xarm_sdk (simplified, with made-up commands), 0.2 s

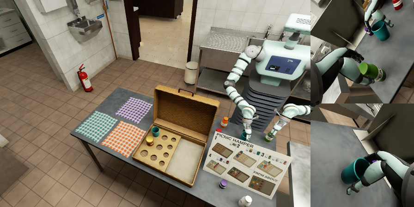R 554 -101 859, 0 0 -100, 96 28 0, 81, tips 13 -11 103, 18 89 104, 3 89 106. L 473 66 898, 0 0 -100, -95 31 0, 58, tips 13 -4 105, 18 -75 106, 4 -75 105. Base. Camera 1483 -356 1944, -63 -34 -70, -44 90 -5
right.set_servo_cartesian([554.3, -100.6, 859.2, 179.9, -0.1, 106.3])
right.set_gripper_position(850)
right.move_thumb(12.8, -10.6, 103.2)
right.move_index(17.8, 89.2, 104.2)
right.move_middle(3.2, 89.1, 105.5)
left.set_servo_cartesian([473.4, 66.0, 898.5, -179.9, -0.1, -108.0])
left.set_gripper_position(614)
left.move_thumb(12.6, -4.1, 104.5)
left.move_index(17.5, -74.8, 105.7)
left.move_middle(3.9, -75.0, 105.5)
base.move(0.0, 0.0, 0.0)

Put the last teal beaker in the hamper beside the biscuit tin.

right.set_servo_cartesian([554.2, -100.6, 859.3, 179.9, -0.1, 106.3])
right.set_gripper_position(827)
right.move_thumb(12.8, -0.6, 104.2)
right.move_index(17.8, 84.2, 105.2)
right.move_middle(3.3, 84.1, 105.5)
left.set_servo_cartesian([473.4, 66.0, 898.4, -179.9, -0.1, -108.0])
left.set_gripper_position(554)
left.move_thumb(12.6, -9.1, 104.5)
left.move_index(17.5, -70.8, 105.7)
left.move_middle(3.9, -69.0, 105.5)
base.move(0.0, 0.1, 0.0)
